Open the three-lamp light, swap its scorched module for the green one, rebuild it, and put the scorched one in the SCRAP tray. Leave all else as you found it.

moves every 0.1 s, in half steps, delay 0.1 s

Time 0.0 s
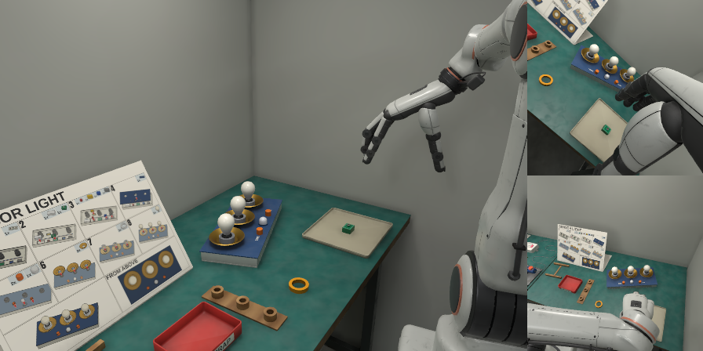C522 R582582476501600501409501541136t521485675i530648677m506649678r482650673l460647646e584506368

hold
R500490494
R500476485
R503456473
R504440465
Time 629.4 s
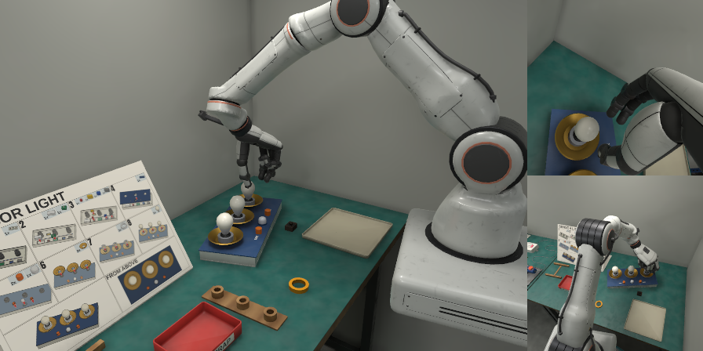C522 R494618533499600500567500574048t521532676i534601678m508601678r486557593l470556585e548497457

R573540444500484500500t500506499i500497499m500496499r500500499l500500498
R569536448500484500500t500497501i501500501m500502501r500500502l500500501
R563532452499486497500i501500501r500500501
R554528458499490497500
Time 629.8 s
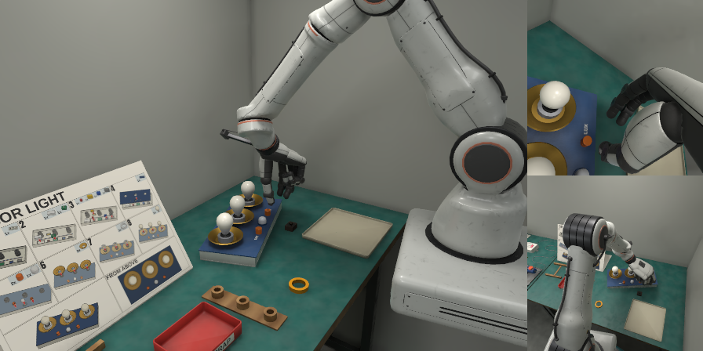C522 R509627521499600501556500583042t521536676i534600677m508598677r486557593l470556583e556488451

R544522466500494500500
R534516475500496500500
R525512482
R515506491499498497500
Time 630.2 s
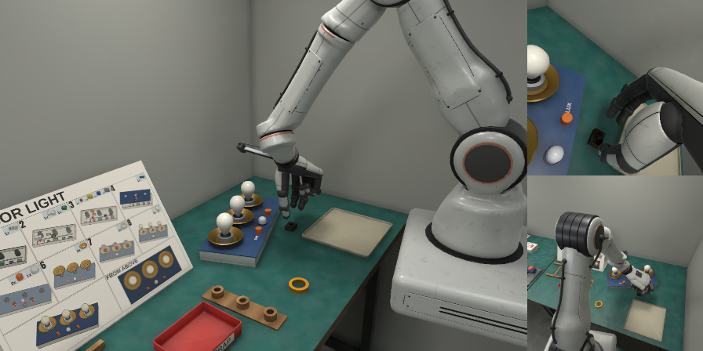C522 R519632513499600501551500586046t521533677i534600678m508600678r486557594l470556585e559485448

R505500498
hold
hold
R493510506
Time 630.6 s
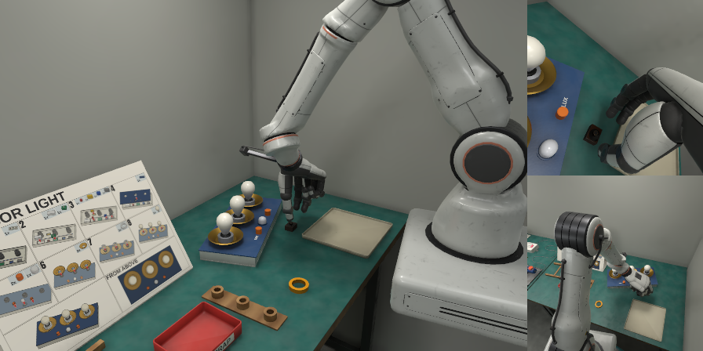C522 R521633512500600500550500586046t521533677i534600678m508600678r486557594l470556585e559485448

R485520511
R485528511
R491528507
R497528503
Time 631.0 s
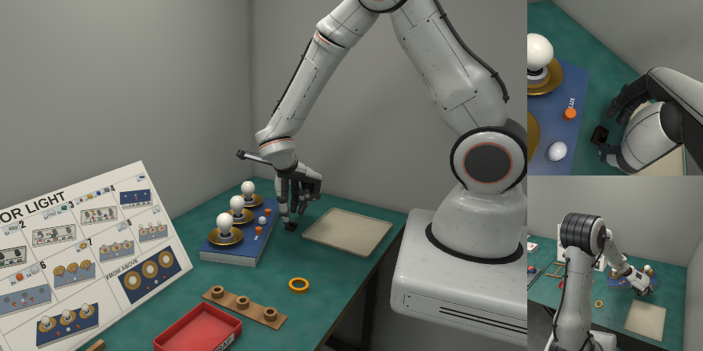C522 R518637514501600500550500586046t521533677i534600678m508600678r486557594l470556585e555488450

R502526501
R502522501501498503500
R502516501
R503508499
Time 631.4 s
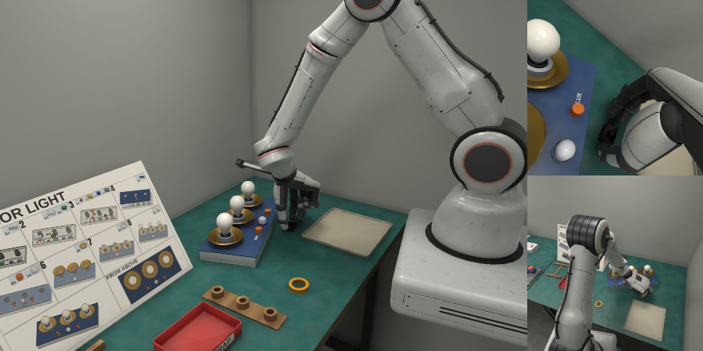C522 R517643515500600500550500587046t521533677i534600678m508600678r486557594l470556585e552492453

hold
hold
Rt500504500i500496500m500497500
Rt500506500i500494500m500495500
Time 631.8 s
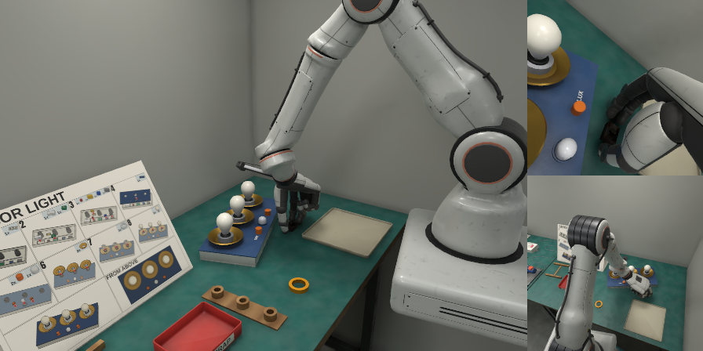C522 R517645515500600500550500587046t521533677i534600678m508600678r486557594l470556585e551492453

Rt500506500i500494500m500494500
Rt500505500i500493500m501494500
Rt500505500i500494500m501494500
Rt500505500i500493500m500494500
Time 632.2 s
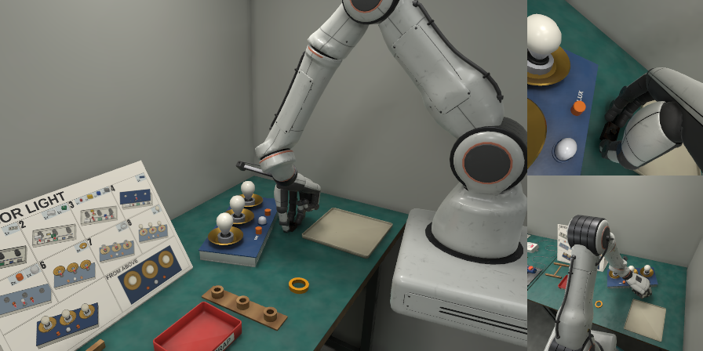C522 R517645515500600500550500587031t522540677i534592679m509593678r486557594l470556585e551492453

Rt500501499i499498499m500499499
Rt500506498i499496498m500497498r500500499l500500499
Rt501513497i499494498m500495498r500500496l501500496
Rt501517496i499492498m499494498
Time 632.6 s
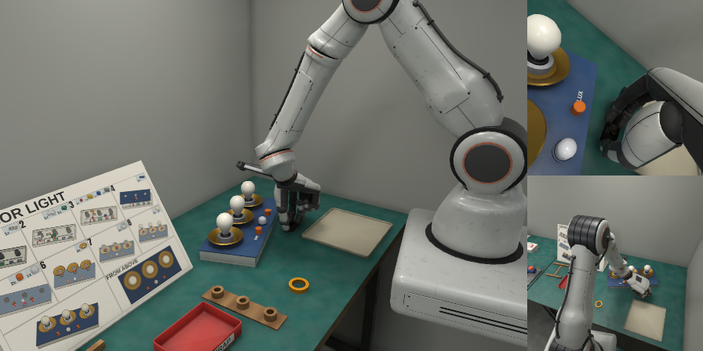C522 R518645515500600500550500587029t521540677i534590678m509591678r486557593l469556584e551492453

Rm499494498r500500496l501501496
Ri498491498m499493498r500500496l501501496
Rr500501496
Rt502515496r500501496l500501497
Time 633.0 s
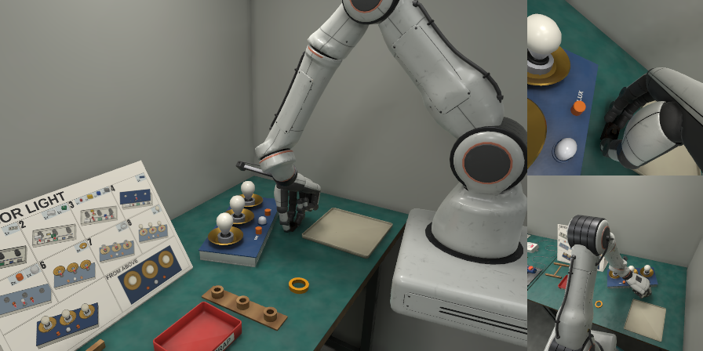C522 R517645515500600500550500587027t521542677i533590679m508590678r486557586l470557578e551492453

Rm500493497r500501496l500501497
R500496500
R501490498r500501496l500501497
R503484499
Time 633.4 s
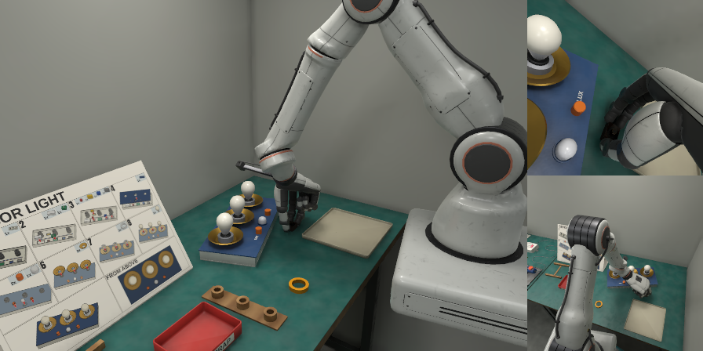C522 R517644515500600500550500587027t521542677i533590679m509590678r486558583l470558575e551492453

R503478499
R500470496r499502499l500501499
R491458479
R482448456500502500500
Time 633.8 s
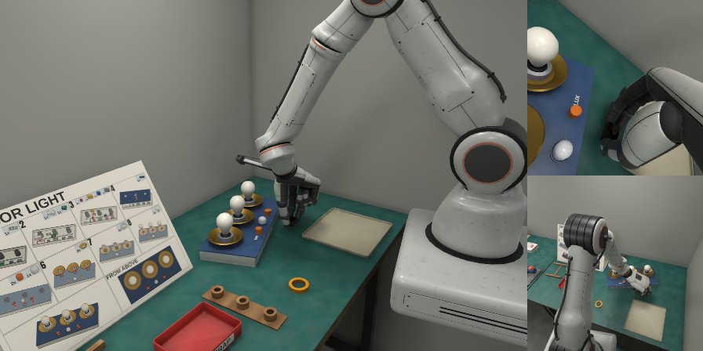C522 R517639514500600500550500587027t521542677i533590679m509590678r486559580l469559573e554490451

R471458429t501515496i499491497r500502499
R463476411
R459492405498502499500
R456498402
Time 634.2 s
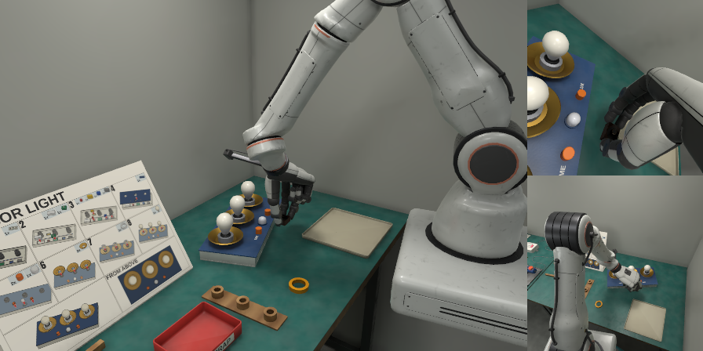C522 R510631498500600501551499586027t521541677i534589678m509590678r486561579l469560572e556485442

R456500402
R456502402498502499500
R456502402
R458502403496502500500
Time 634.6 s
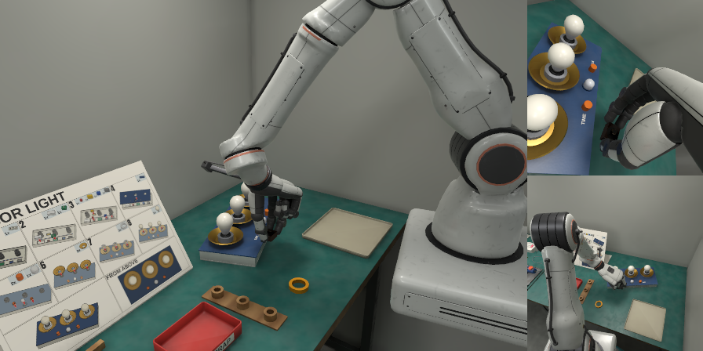C522 R500631476501600502552498585027t521541677i534589678m509590678r486561579l469560572e551486433

R458500403
R458500403
R456500402497502501500
R458500403
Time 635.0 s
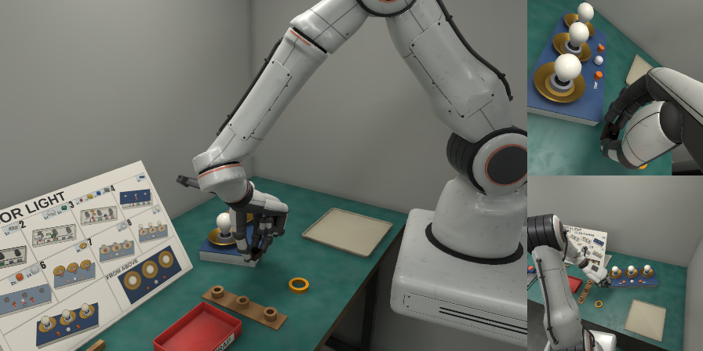C522 R490631455500600502553499585027t521541677i534589678m509590678r486561579l469560572e546489423

R458500403496502500500
R458500403
R456500402497502501500
R456500402
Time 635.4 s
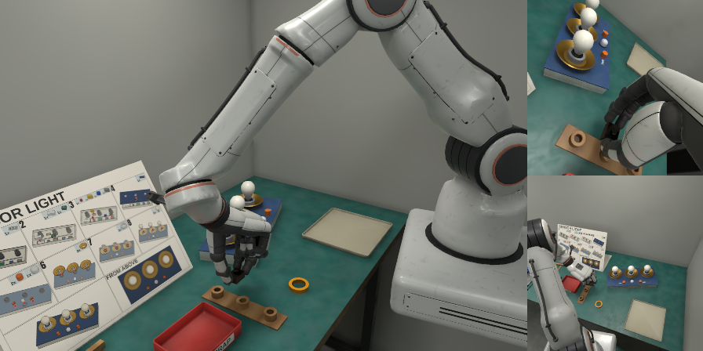C522 R481631433500600501555499584027t521541677i534589678m509590678r486561579l469560572e541494414

R459500405
R462500413
R468500426497502501500
R472502437
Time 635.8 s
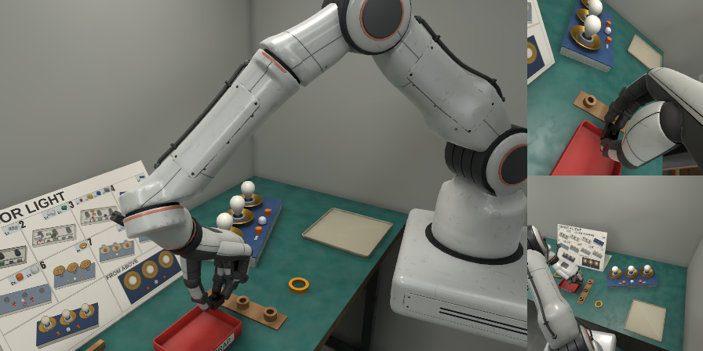C522 R472631413500600501556499583027t521541677i534589678m509590678r486561579l469560572e536501404

R480502453
R485500468
R493498484
hold
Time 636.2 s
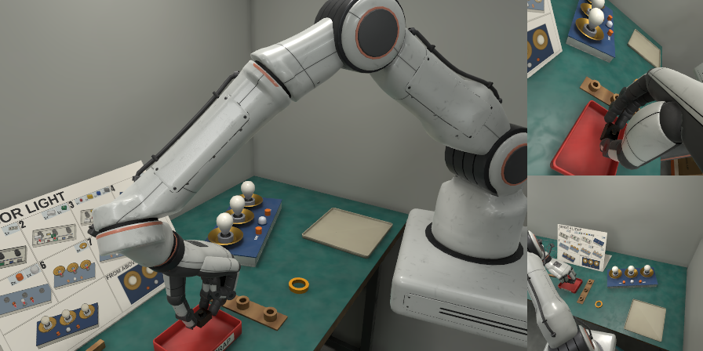C522 R467631404500600501556499583027t521541677i534589678m509590678r486561579l469560572e533506399

hold
hold
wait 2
R501498503
hold
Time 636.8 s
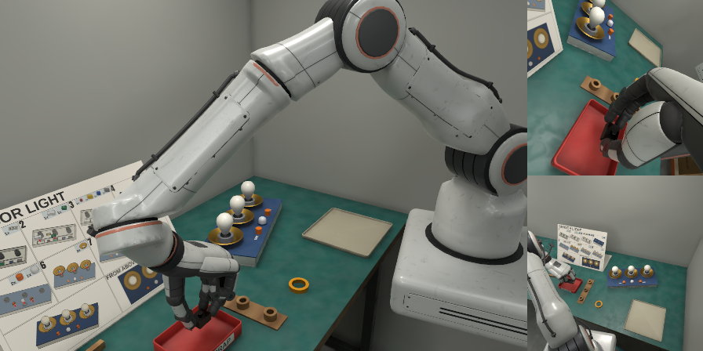C522 R467632404500600500556500583027t521541677i534589678m509590678r486561579l469560572e533506399

hold
R504498502
hold
R502500501
R497514501
R495530502
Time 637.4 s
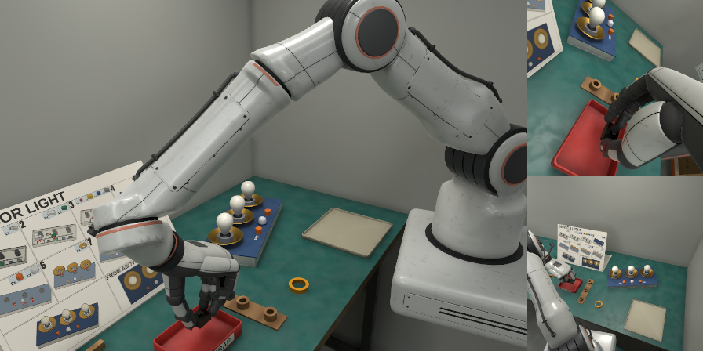C522 R467632404500600500556500583027t521541677i534589678m509590678r486561579l469560572e532507399

R497538503
R499536502
R501530503
R502526501
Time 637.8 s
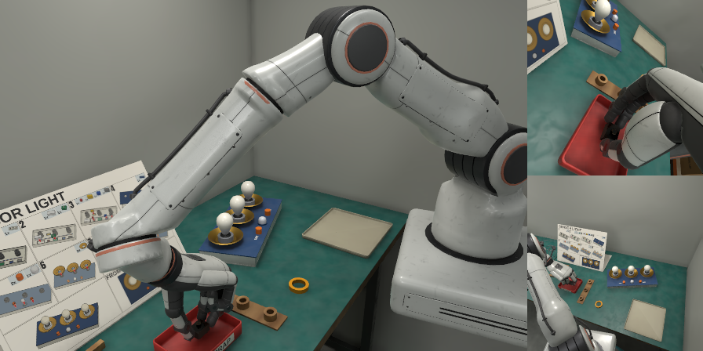C522 R466639404500600501556499583027t521541677i534589678m509590678r486561579l469560572e529511398

R502520501
R502516501
hold
hold
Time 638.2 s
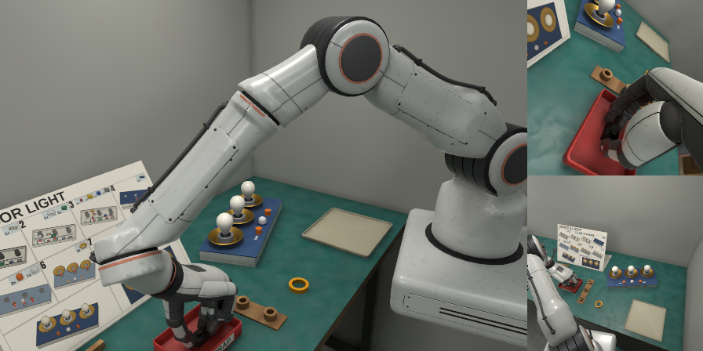C522 R466644404500600501556500583027t521542676i534589678m509590678r486561579l469560572e528514398

R504502502t500508498i500496499m500497499
R504500502t500501500i500500501m500499500
Rt500499500i500501500m500501500
Rt500499500i500501500m500502500
Rt500498500i500502499m500502500
Rt500497500i500503500m500503500
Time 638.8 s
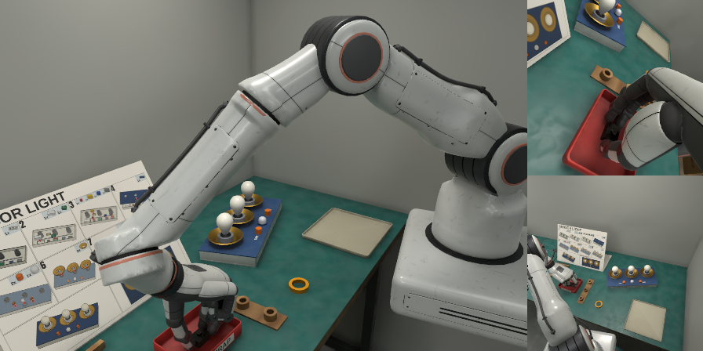C522 R466644404500600500556500583030t521540677i534591678m509592678r486561579l469560572e528514398

Rt500491500i499510500m500508500r500498505l501497503
Rt501489500l500498504
R502498501t501490500i500506500r500497509l501497508
R502496501t501494500i500503500m500502500r500499506l500499505
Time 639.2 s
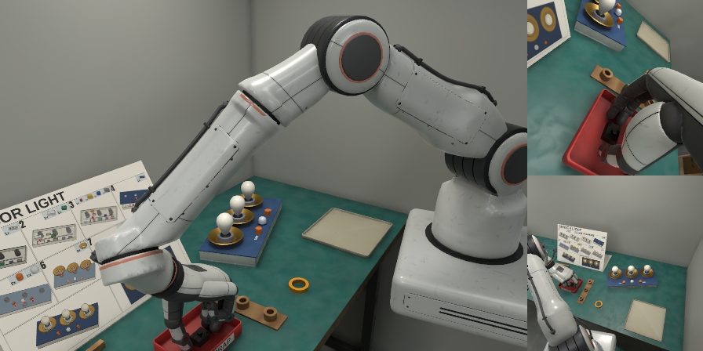C522 R466644404500600500556500583047t521531676i533600678m509599678r486559584l469557576e528514398

R502476501t500499500i500501499m500502500r500500505l501500503
R504446502i500502500m500503500r500500503l501500502
R513426501t500496500i500507500m500508500r500500503l501500502
R523420501t500490500i500512500m500513500r500500503l500500502
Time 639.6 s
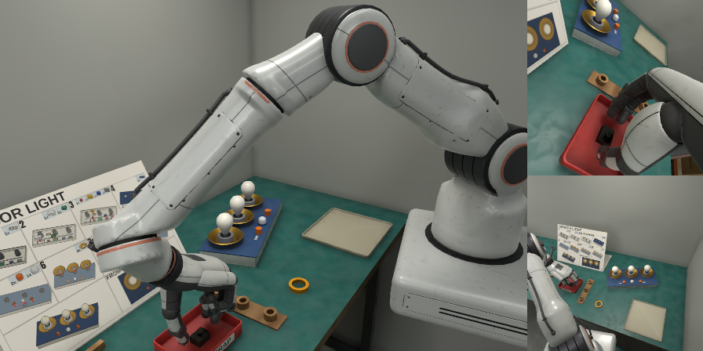C522 R466636404500600500556500583053t522528676i533603678m509602678r486558591l470556581e530511399

R533420503t500488500i500513500m500513500r500499502l500500502
R542424504
R542436504m500504500r500499501l501499502
R536446502
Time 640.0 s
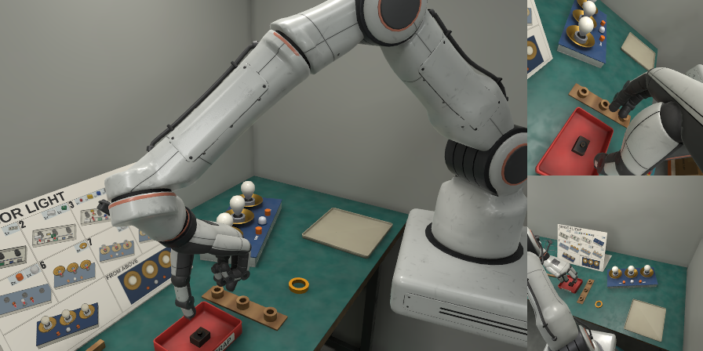C522 R473620405499600500556500583079t521516676i533617678m509616678r486557593l469556584e539498401

R527458503
R521470502
R513484501
R506494500
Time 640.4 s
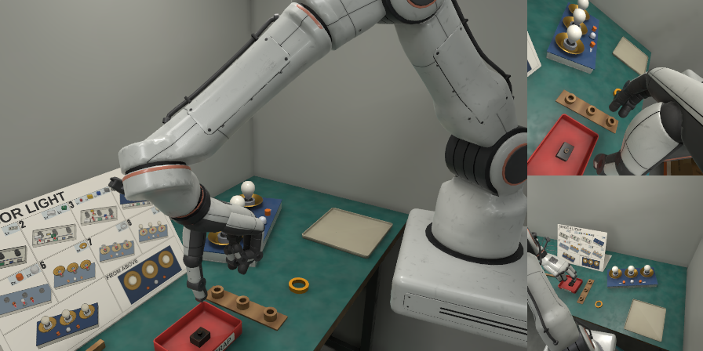C522 R478612405500600500556500583080t521516676i533617678m509617678r486557594l470555585e547491403

hold
hold
hold
hold
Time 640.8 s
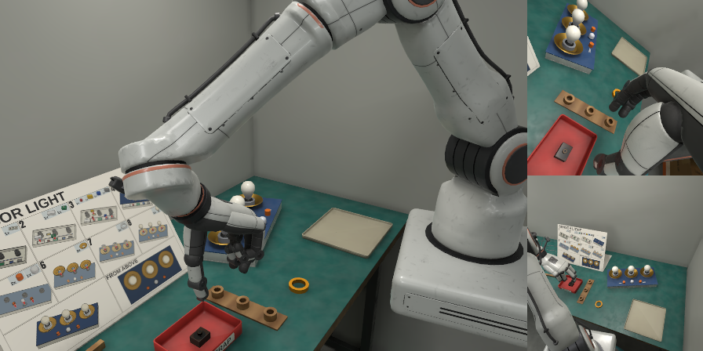C522 R479612405500600501556500583080t522516676i533617678m509617678r486557594l470555585e547491403

hold
hold
hold
hold
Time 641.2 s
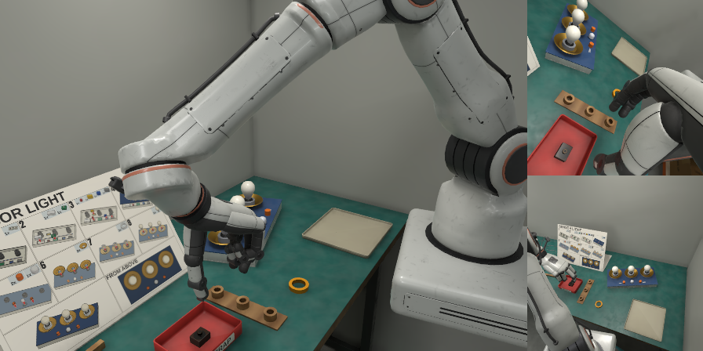C522 R479612405500600501556500583080t522516676i533617678m509617678r486557594l470555585e547491403

done
